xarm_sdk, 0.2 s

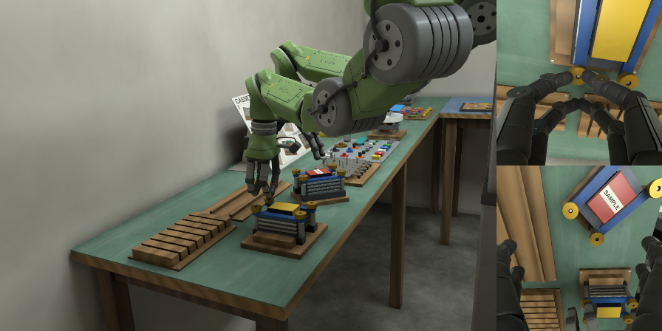R 415 -197 151, 0 0 -100, -100 0 0, 126, tips 18 -80 143, 18 80 143, -18 80 143, -18 -80 143. L 414 -17 99, 9 1 -100, -12 99 0, 9, tips 21 10 145, 18 -15 146, -18 -5 145, -18 4 145. Base. Camera -88 858 464, 50 -82 -28, -86 -50 -7
right.set_servo_cartesian([415.1, -197.3, 150.7, 179.9, -0.1, -89.8])
right.set_gripper_position(850)
right.move_thumb(18.5, -79.9, 143.4)
right.move_index(18.4, 79.9, 143.4)
right.move_middle(-18.4, 80.0, 143.1)
right.move_ring(-18.4, -80.0, 143.3)
left.set_servo_cartesian([414.0, -17.4, 99.3, -180.0, 5.2, -172.9])
left.set_gripper_position(59)
left.move_thumb(21.2, 9.6, 145.4)
left.move_index(18.4, -15.2, 145.8)
left.move_middle(-18.4, -5.4, 144.9)
left.move_ring(-18.4, 3.9, 145.4)
base.move(0.0, 0.0, 0.0)

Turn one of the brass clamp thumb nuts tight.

right.set_servo_cartesian([415.7, -197.6, 150.5, 179.7, -0.1, -89.8])
right.move_thumb(18.5, -79.8, 143.5)
right.move_index(18.4, 79.9, 143.6)
right.move_middle(-18.4, 79.4, 143.5)
right.move_ring(-18.4, -79.5, 143.9)
left.set_servo_cartesian([414.2, -17.6, 92.1, -180.0, 5.1, -174.9])
left.set_gripper_position(0)
left.move_thumb(18.4, -16.2, 130.6)
left.move_index(18.4, 22.7, 122.8)
left.move_middle(-18.4, 28.9, 120.7)
left.move_ring(-18.4, -31.1, 120.1)
base.move(-0.1, 0.0, 0.0)
